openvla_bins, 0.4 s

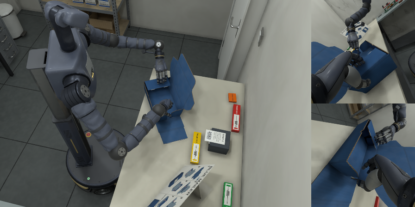R 81 50 1655, 48 45 75, -15 -80 58, 23, tips 15 21 124, 15 75 126, 6 43 74, -10 40 66, -21 39 59. L 21 -159 1782, 3 82 58, -7 -57 82, 55, tips 15 -12 124, 21 -81 125, 4 -82 125, -12 -83 122, -27 -84 109. Base. Camera 1437, 1 -59 -81

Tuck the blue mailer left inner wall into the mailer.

130 135 123 129 117 111 63 128 129 128 128 126 127 128 128 128 128 128 128 128 128 128 128 128 128 128 128 128 107 128 128 128 128 127 128 128 128 129 128 128 128 128 128 128 128 128 128
